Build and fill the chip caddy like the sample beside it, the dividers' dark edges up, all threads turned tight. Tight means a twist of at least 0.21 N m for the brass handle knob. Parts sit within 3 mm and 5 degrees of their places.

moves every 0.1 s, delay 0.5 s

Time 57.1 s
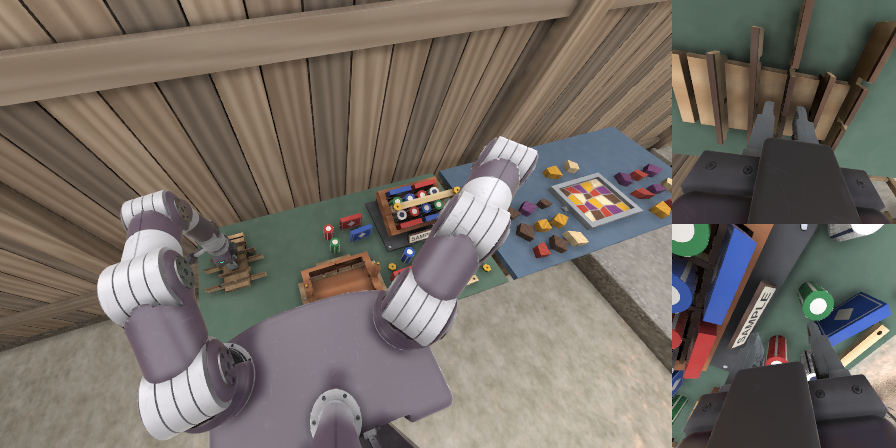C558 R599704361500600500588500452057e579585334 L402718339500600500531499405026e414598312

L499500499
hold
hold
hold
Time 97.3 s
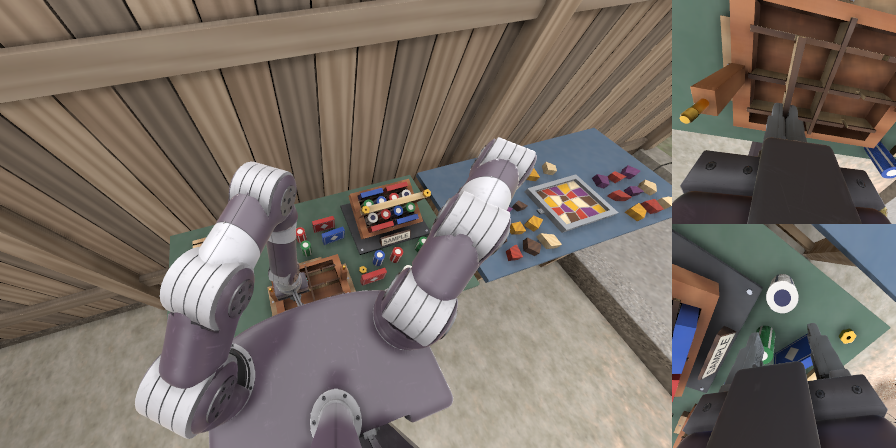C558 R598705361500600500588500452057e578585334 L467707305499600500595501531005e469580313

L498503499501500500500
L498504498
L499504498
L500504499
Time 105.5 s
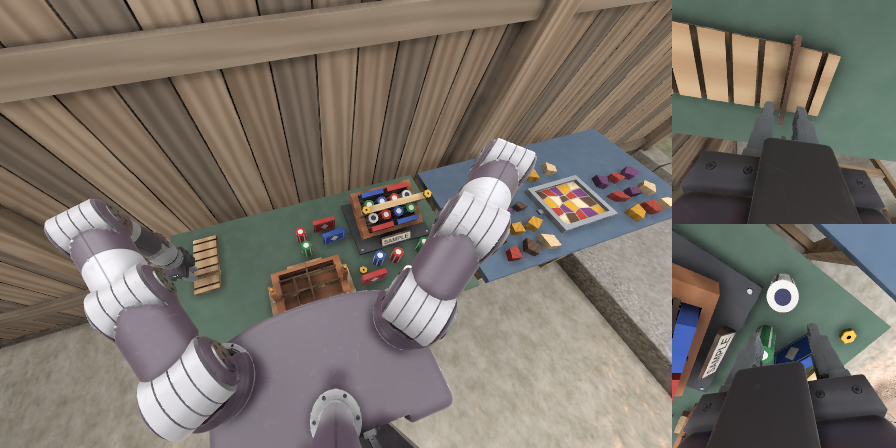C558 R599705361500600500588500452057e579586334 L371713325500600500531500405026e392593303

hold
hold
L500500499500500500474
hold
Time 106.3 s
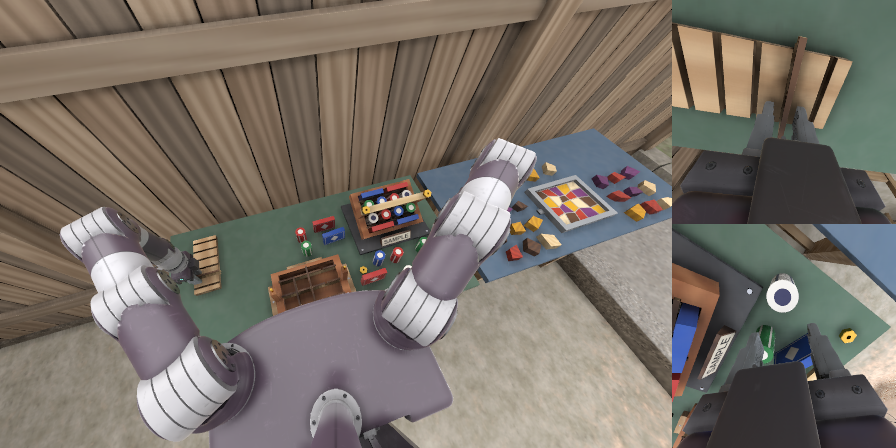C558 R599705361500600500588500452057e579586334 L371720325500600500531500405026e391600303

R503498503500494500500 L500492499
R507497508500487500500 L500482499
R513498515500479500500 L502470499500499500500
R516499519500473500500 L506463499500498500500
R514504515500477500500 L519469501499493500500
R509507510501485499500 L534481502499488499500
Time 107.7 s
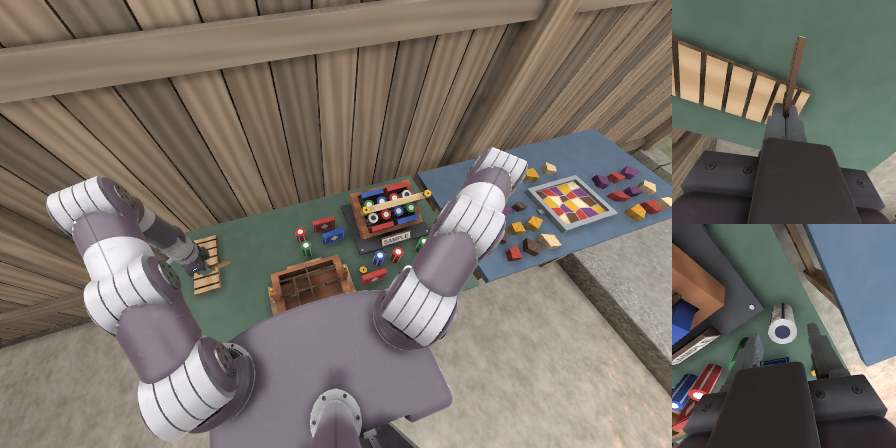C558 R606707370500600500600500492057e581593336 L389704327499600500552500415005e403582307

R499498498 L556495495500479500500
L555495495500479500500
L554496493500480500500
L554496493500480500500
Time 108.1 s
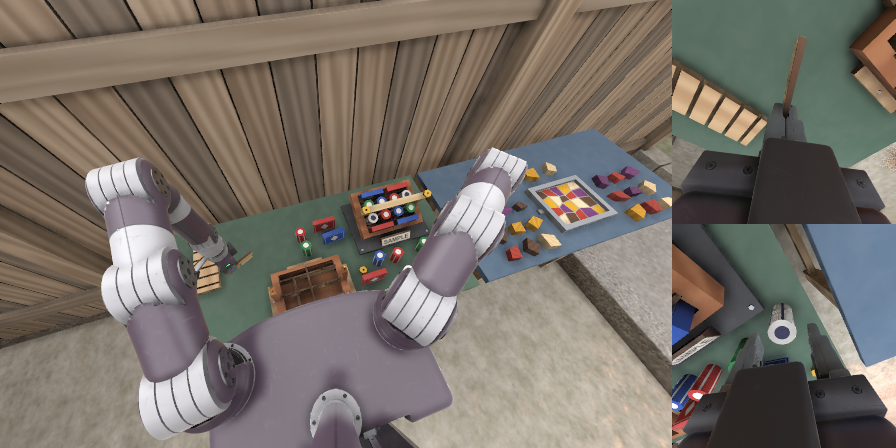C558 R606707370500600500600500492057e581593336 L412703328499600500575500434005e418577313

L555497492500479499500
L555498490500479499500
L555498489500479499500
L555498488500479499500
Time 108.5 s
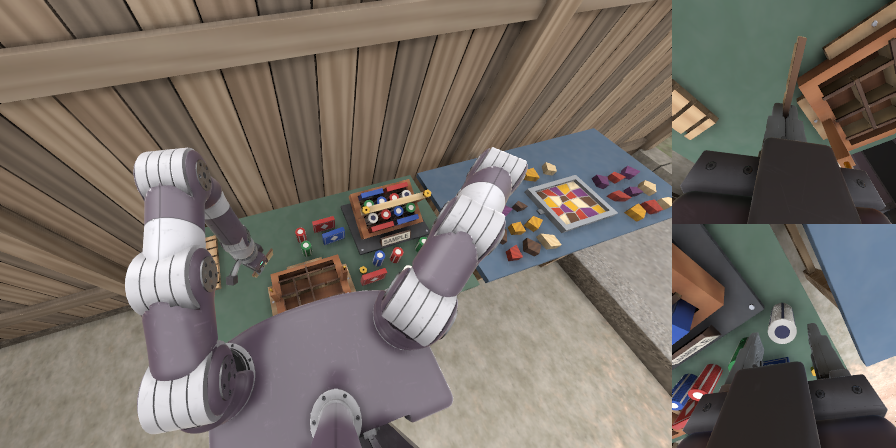C558 R605707370500600500600500492057e581593336 L436701326500600500591500458005e436575317

L554499487500480499500
L554501486500480499500
L550507487500482499500
L542514489500484499500
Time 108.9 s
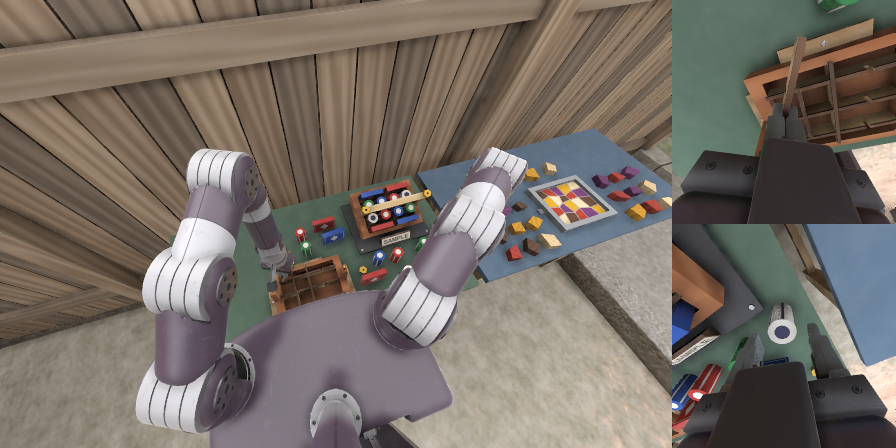C558 R605707370500600500600500492057e580593336 L458701321499600500599501487005e457574314

L526517494500490499500
L512517498
L504511499500499499500
hold
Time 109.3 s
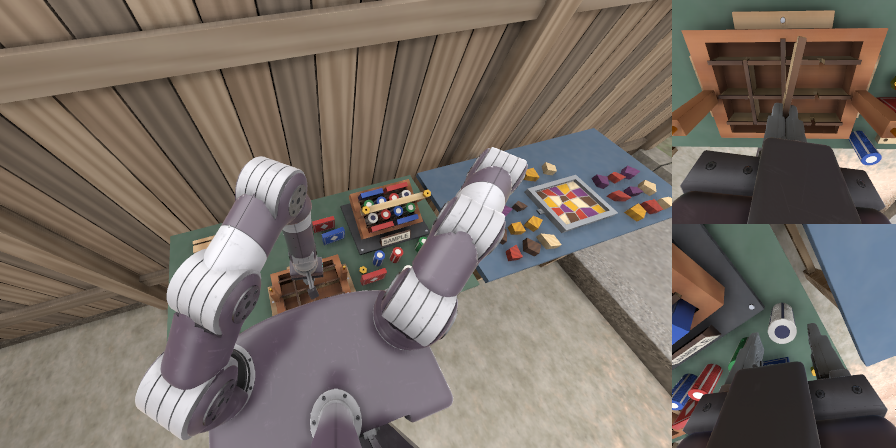C558 R605707370500600500600500492057e580593336 L480701316499600500599501516005e477574309

hold
hold
hold
hold
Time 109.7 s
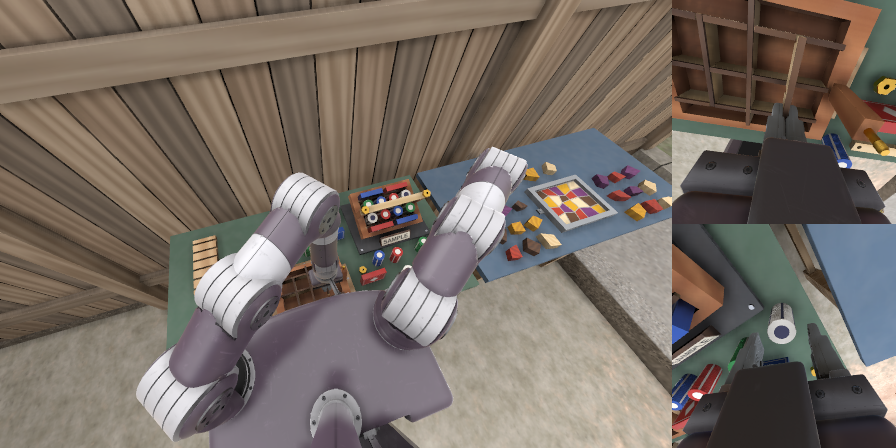C558 R605707370500600500600500492057e580593336 L492707313499600500595501530005e487581306

R500499499 L498500498
hold
hold
hold
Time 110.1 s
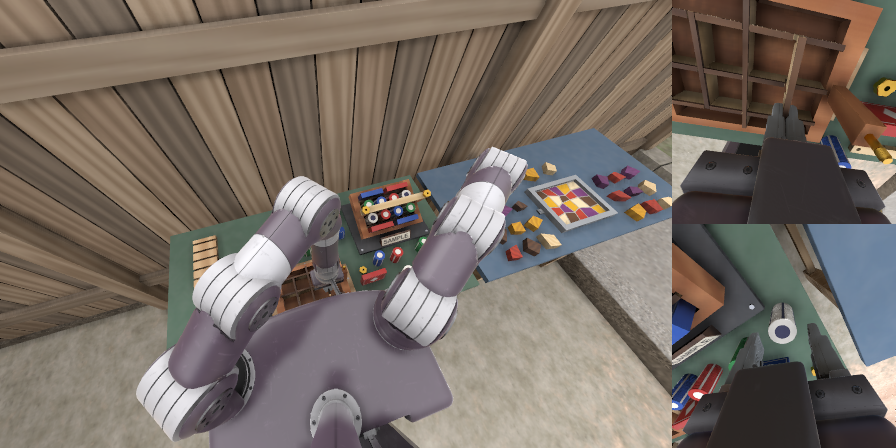C558 R605707370500600500600500492057e580593336 L493708313500600500595500531005e487582306

L498500497
R499500499 L498502497501500499500
R498501498 L498504497
R498501498 L498504497
R498501499 L498503498
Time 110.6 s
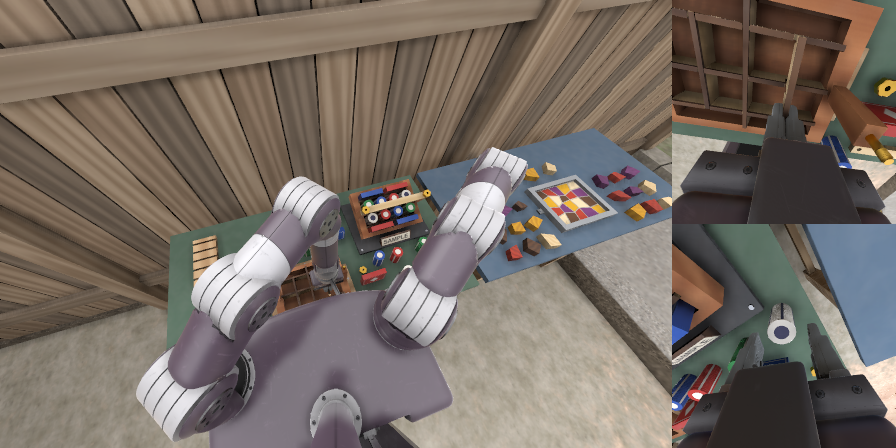C558 R605707370500600500600500492057e580593336 L493708313500600500595500531005e487582306

R498502499 L499503499
R498502499 L499502499
R498502499 L499501499
R499501499
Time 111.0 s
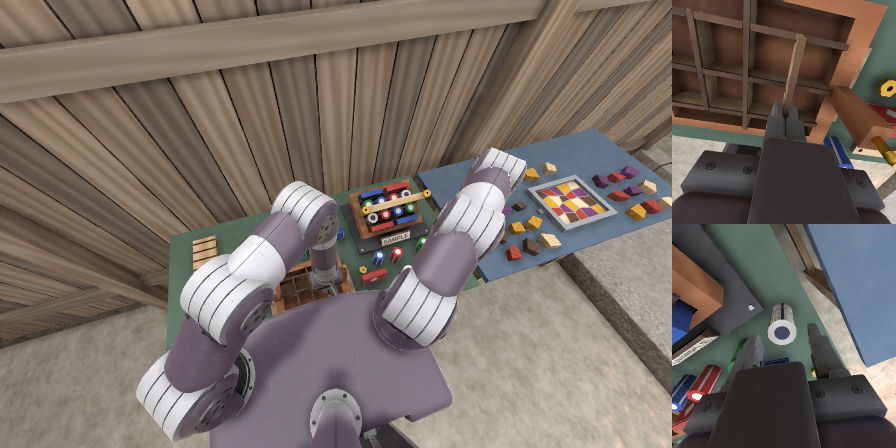C558 R605708370500600500600500492057e580594336 L492710313501600500595499531005e486583304

R499501498 L498500500
R499501498 L499501499
R499502499 L499503497
R500502499 L500504497
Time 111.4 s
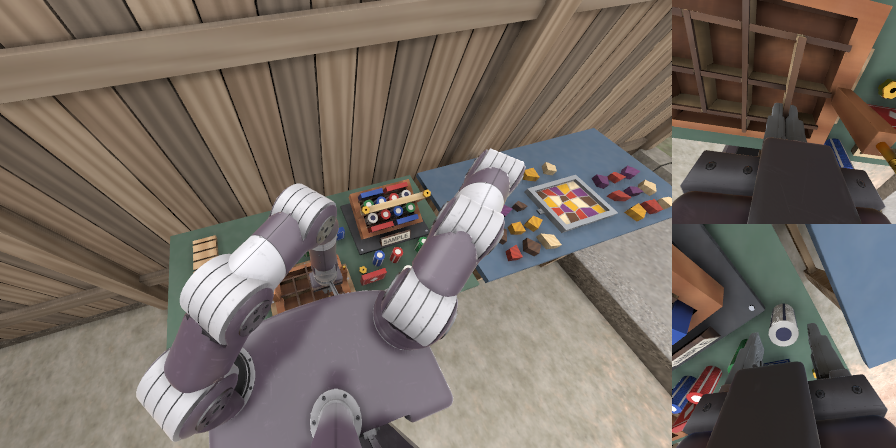C558 R604709370500600500600500492057e580594336 L492711313500600500595499531005e486585304

R500501499 L500504498
R500501499 L499505498
R499501499 L499505499
R499501499 L499505499
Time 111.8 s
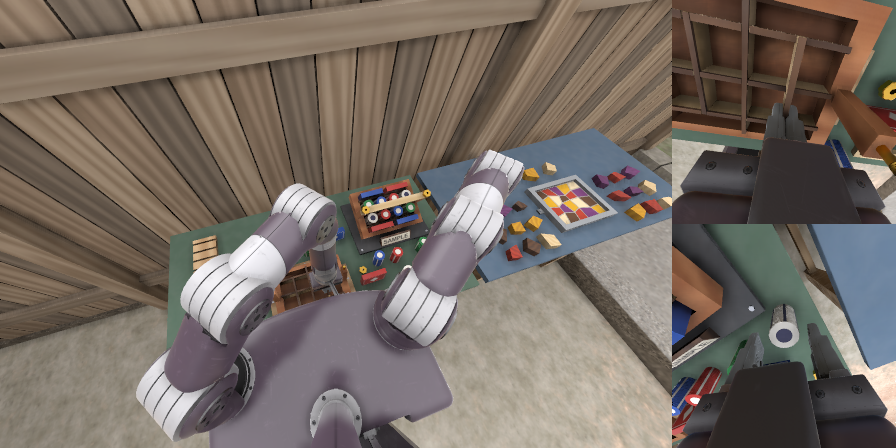C558 R604710370500600500600500492057e580595337 L492712313500600500595499531005e486585305

R499501499 L499504499
R499501499 L500502499
R499502498
R499502498 L501500499
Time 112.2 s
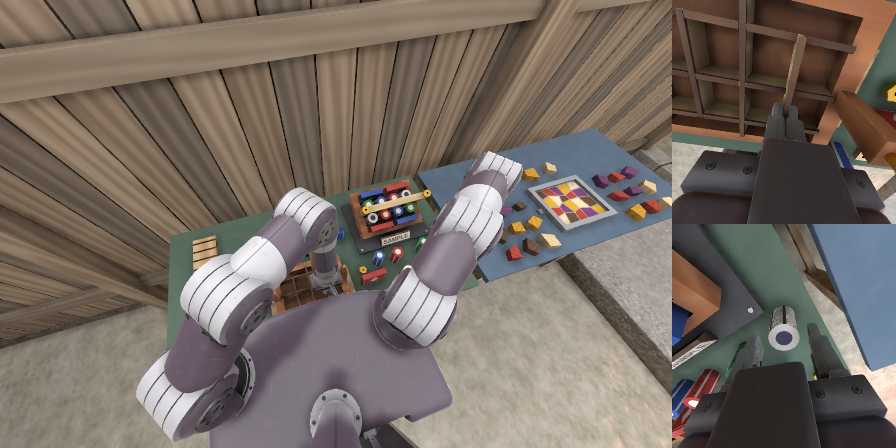C558 R604711370500600500600500492057e580596337 L492714313500600500595499531005e486587304

R500502499 L501500499
R500501499
R499501499 L500500499
R499501499 L499499499
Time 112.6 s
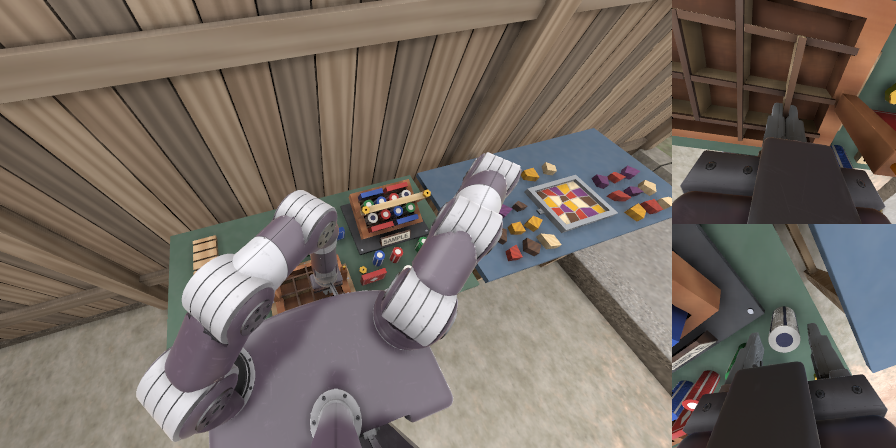C558 R604712370500600500600500492057e580597337 L492715313500600500595499531005e486589305

R499501499 L499500498
R500501499 L498500497
R500502498 L497500497
R499502498 L498501498
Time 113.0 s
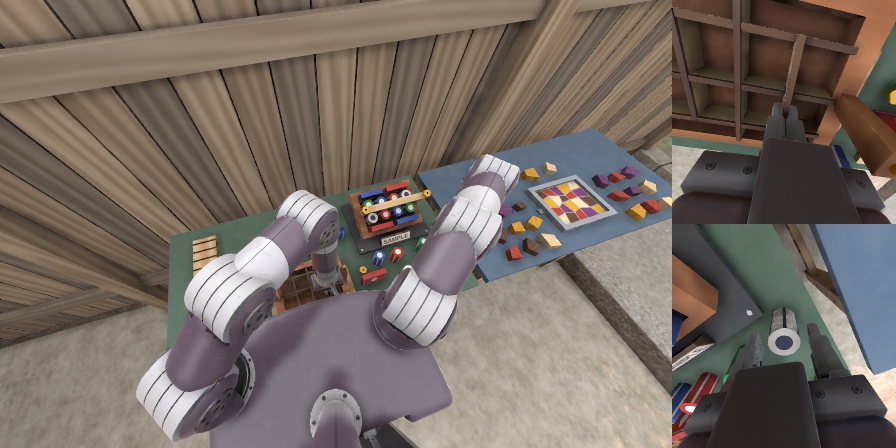C558 R604713370500600500600500492057e580599337 L493715313500600500595500531005e486589305

R499501499 L499503499
R499500499 L500504499
R499500499 L500505499
R499501499 L500505499
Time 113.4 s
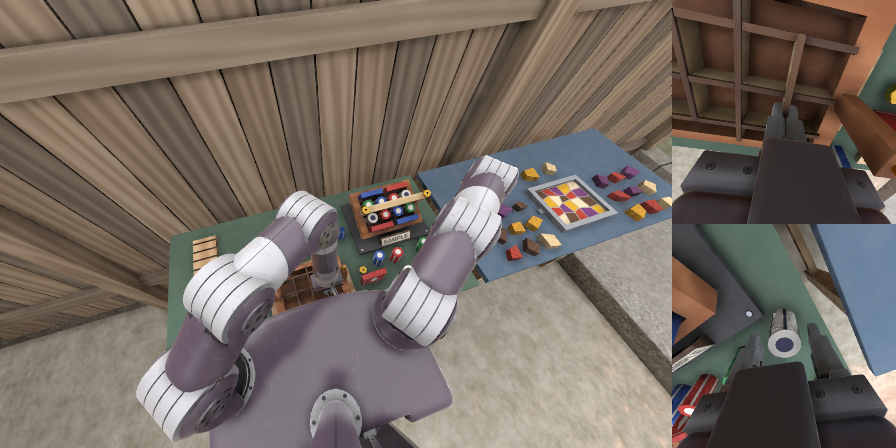C558 R604714370500600500600500492057e580599337 L492716313501600500595499531005e486589304

L499505499
R500500499 L499505499
hold
hold
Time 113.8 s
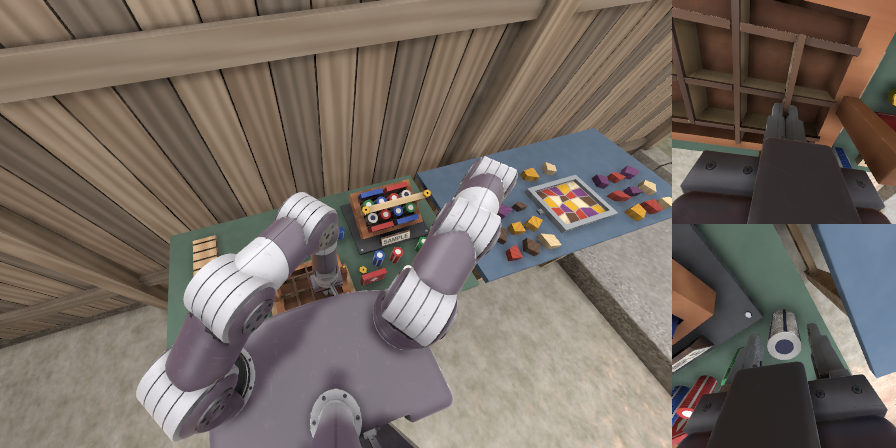C558 R604715370500600500600500492057e580600337 L492717313500600500595499531005e486591305

L499500499500500500500
hold
hold
hold
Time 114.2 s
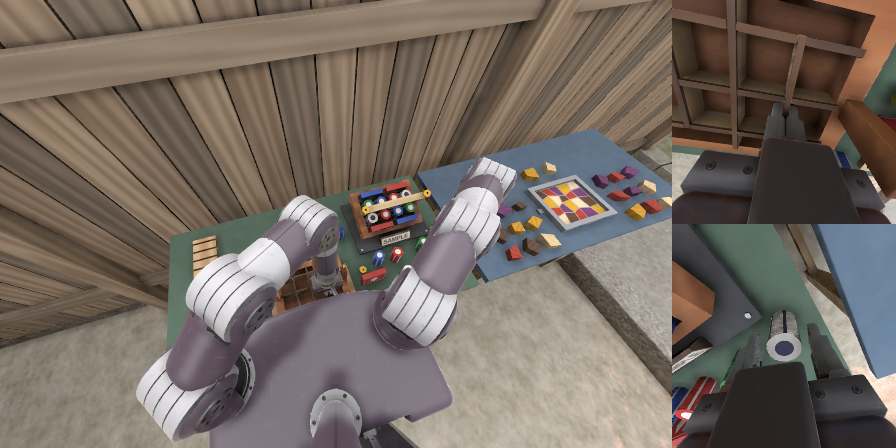C558 R604716370500600500600500492057e580601338 L493719313500600501595499531006e486593305

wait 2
L499500498500500500510
hold
L499499498
R499498498
hold
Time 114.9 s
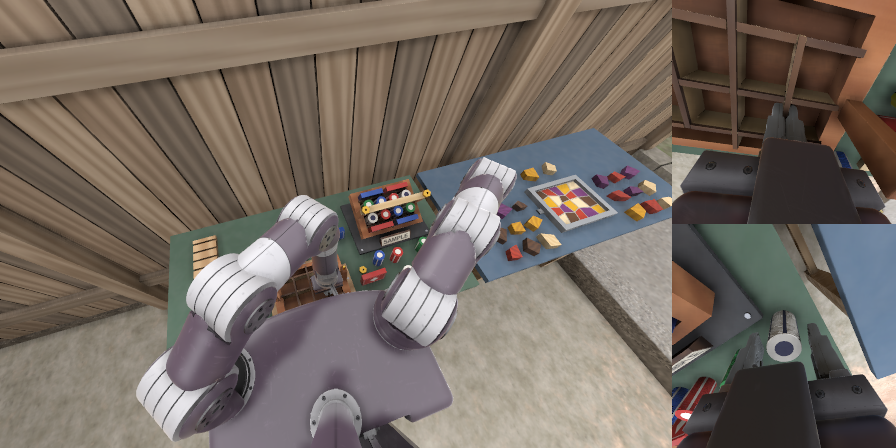C558 R604716370500600500600500492057e580601338 L493719313500600501595500531005e486593305

hold
hold
hold
hold
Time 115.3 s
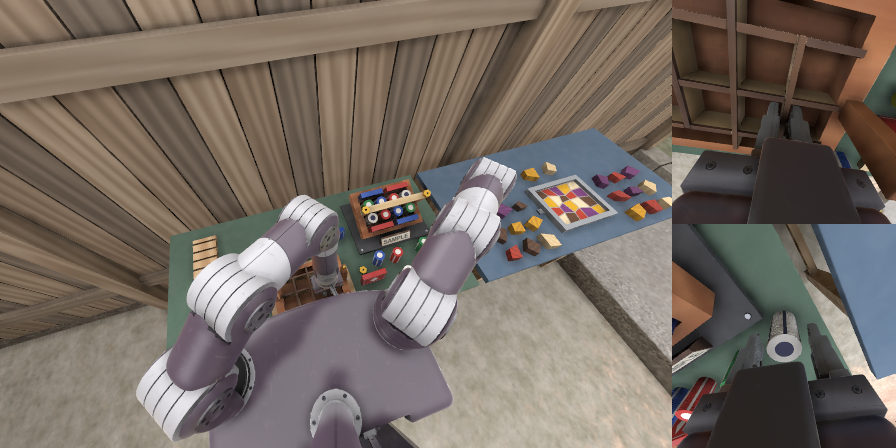C558 R604716370500600500600500492057e580601337 L493719313500600501595500531015e486593305

R499499499
R499499499501500500476
hold
R499499499
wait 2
R500500499500500500493
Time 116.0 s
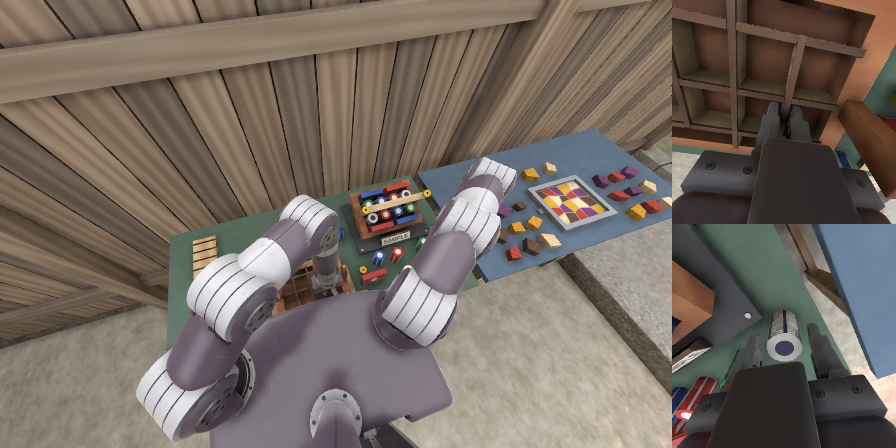C558 R604716370500600500600500492055e580601337 L493719313500600501595500531015e487593305

hold
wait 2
R498491499 L500492499
R495481498500499500500 L499483499
R483467499500497500500 L495471499
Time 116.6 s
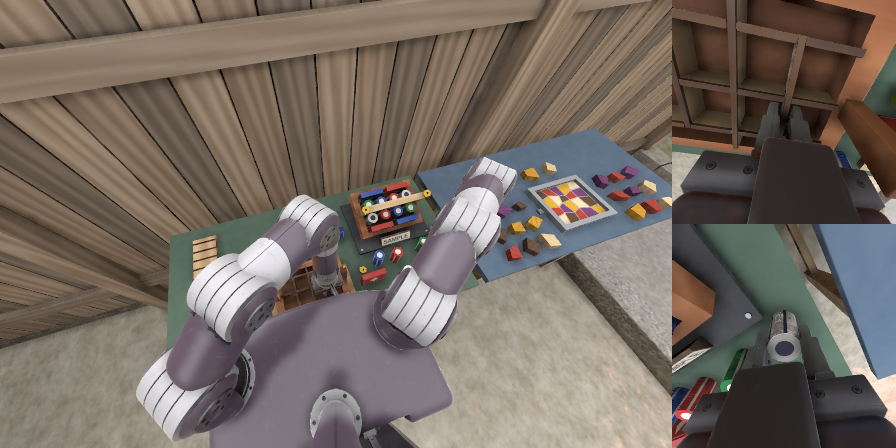C558 R604716370500600500600500492038e580601337 L493719313500600501595500531015e487593305

R470459498500495500500 L488464498499499500521
R460456498500494500500 L473464499499498500500
R455459498500494501500 L460467501500498500534
R450465498500493501500 L453470502500497500500
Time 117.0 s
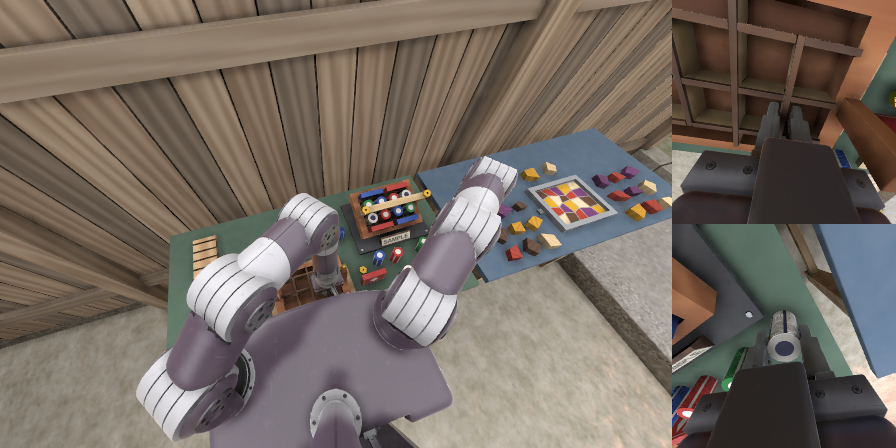C558 R604714370500600500600500492038e580600337 L493717313500600501595500531015e486591305

R446472496500492501500 L452472502500497500500
R444479494499492501500 L452473502500497501500
R443484492499492501500 L451476502500497501500
R443488490500491501500 L449485502500497501500
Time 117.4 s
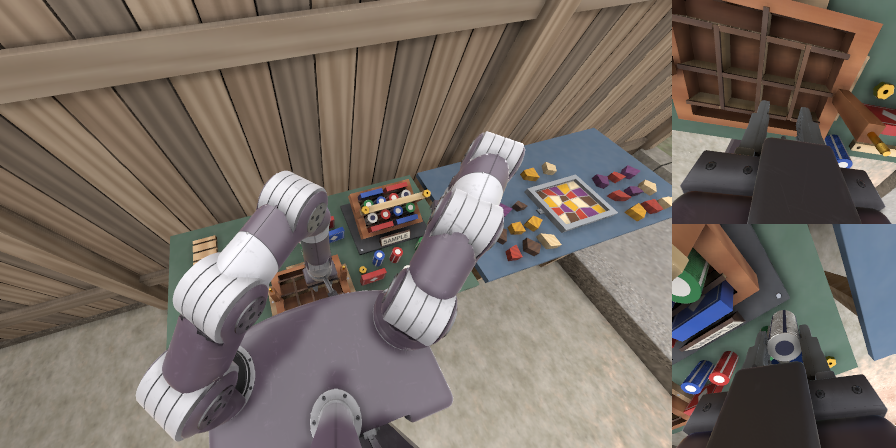C558 R591699370500600501600500499038e573584337 L486703314500600500595500532050e482578306

R442490487500491501500 L448496502500497501500
R441491483500491500500 L449511502500497501500
R442492480500491500500 L452524502500497501500
R445493477500490501500 L456531501500497501500
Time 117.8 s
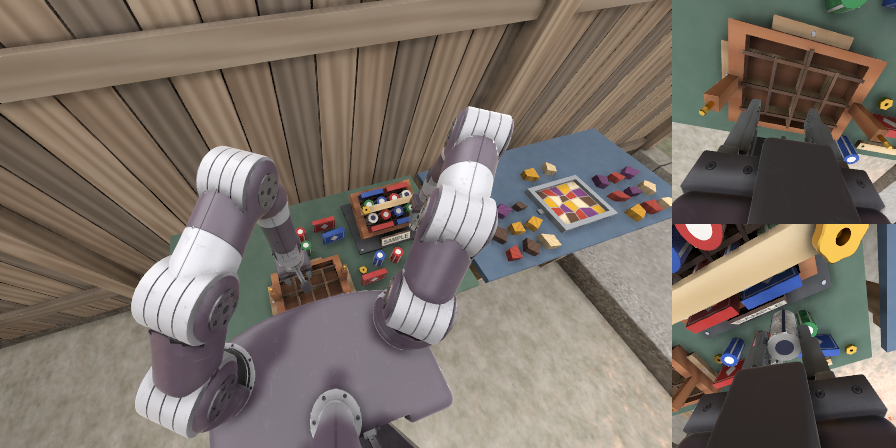C558 R570689368500600500599500510038e560571336 L467691316501600500593499536057e465566306

R446493474500490501500 L461532501
R448492471500491501500 L474527500501498500500
R449492467499491501500 L486520499
R451492464499491501500 L495510498
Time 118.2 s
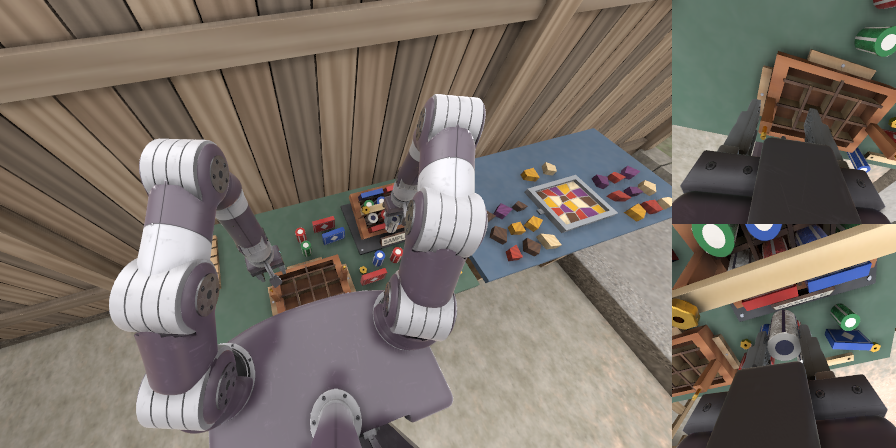C558 R547685363501600501597499523038e545564335 L447691318501600500592499540057e448563308

R452493462499491501500
R454493462500491501500
R456496463500492501500
R463508468499493501500
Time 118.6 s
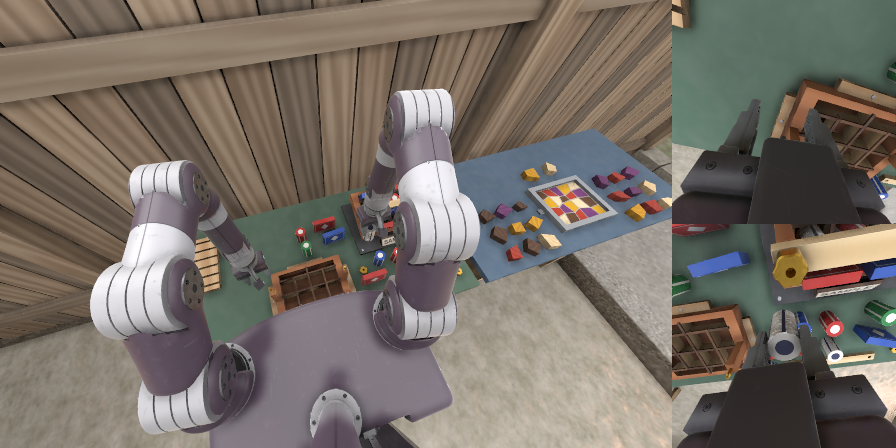C559 R526682352500600501593499536038e531559330 L434703319501600500590499543057e435575310

R471522474499494500500
R479537481499496500500
R485545486500497500500
R491539491
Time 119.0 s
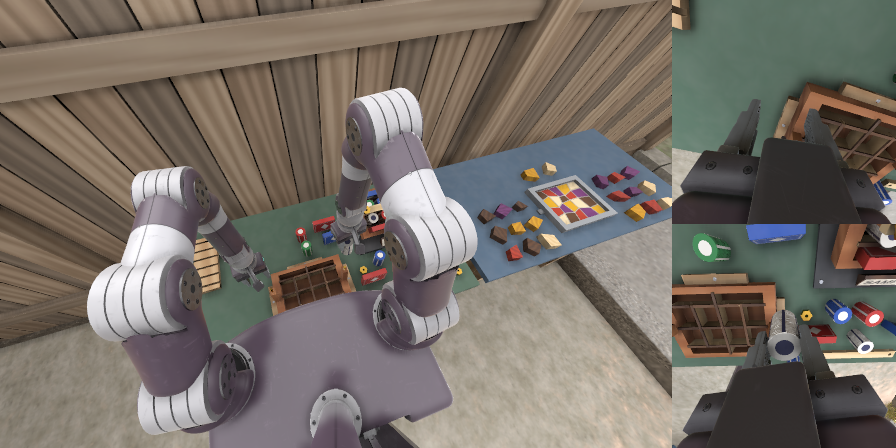C558 R507680337500600501588499547038e516555322 L433704320501600500590499543057e434578310

R496526494
R499512497
Re515507482
Re516503481
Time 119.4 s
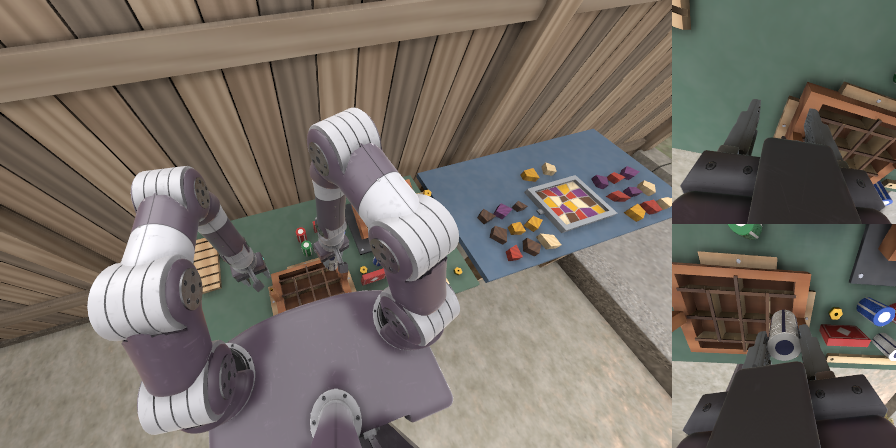C558 R496691328500600500584500554038e503562321 L433704320501600500590499543057e434578310

Re516502481
R500499499
Re516502481
Re516502481 L501499500
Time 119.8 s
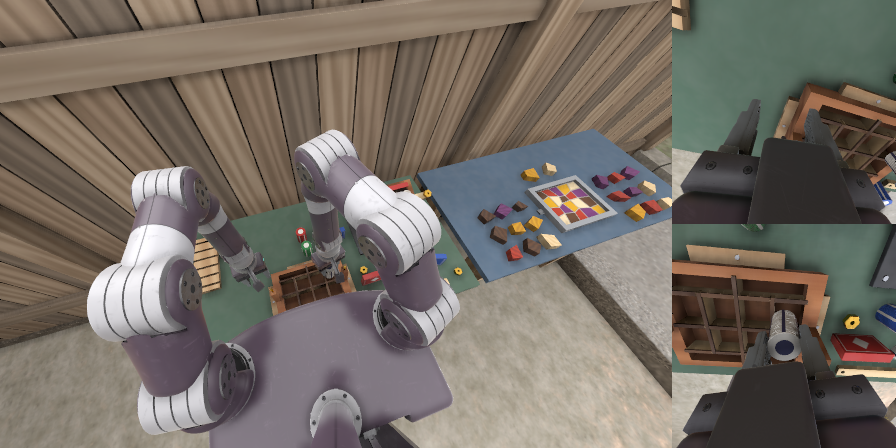C558 R494701326500600500584500555038e496573323 L433704320501600500590499543057e434578309

Re516502481
Re516502481
Re516502481
Re516502481
Re516502481
hold
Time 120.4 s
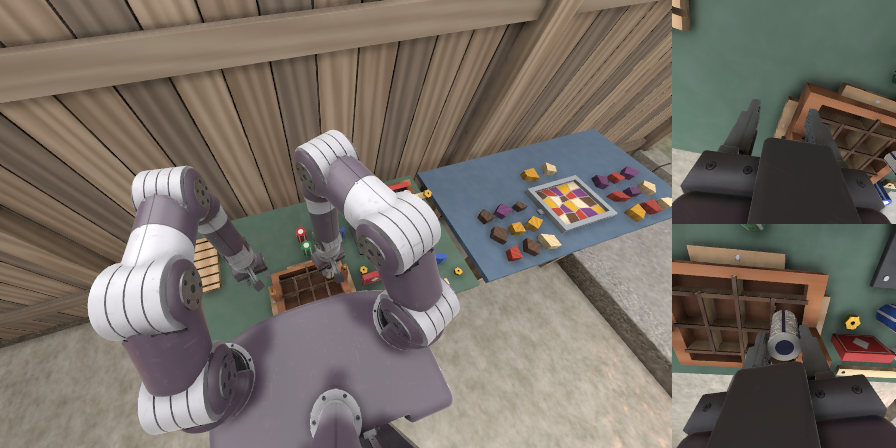C558 R494701326500600500584500555038e496573323 L433704320501600500590499543057e434578310

hold
R504502501
R507506502
R506511501
R502515500
R500516500500500500500
R500514499
R500511499
R500508499
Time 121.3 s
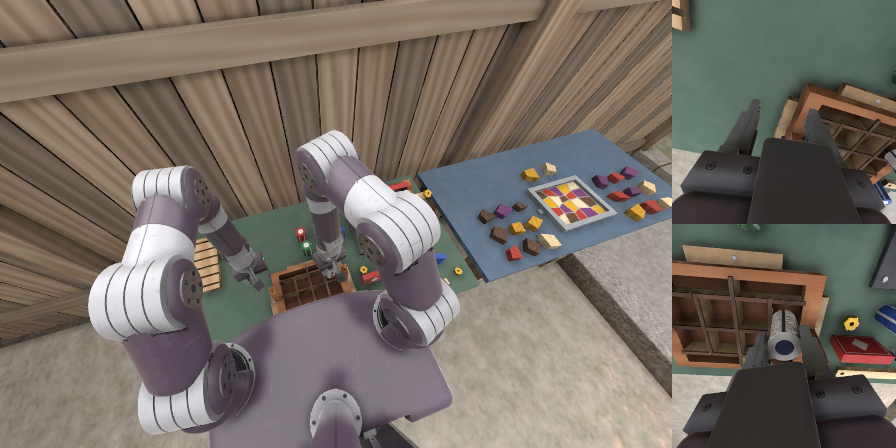C558 R495702327500600500584500555038e497575325 L433704320501600500590499543057e434578310

R501505499
R501504499500500500510
R501502499500500500506
hold
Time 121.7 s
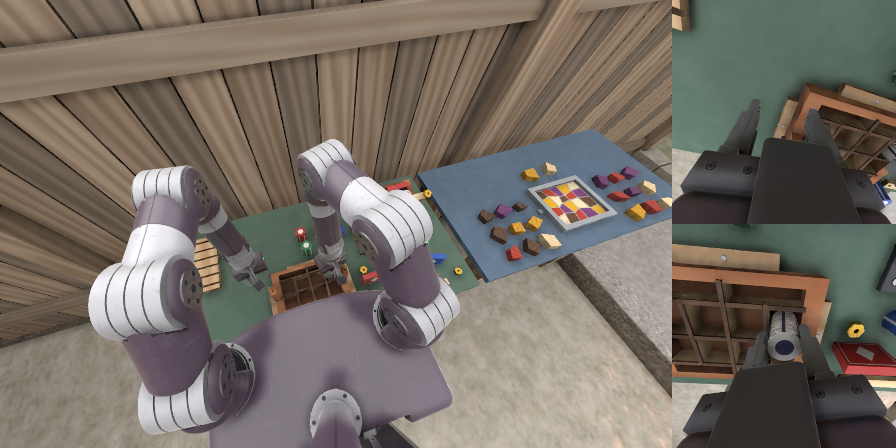C558 R496709327500600500584500555038e495582327 L433704320501600500590499543057e434578310

hold
hold
hold
hold
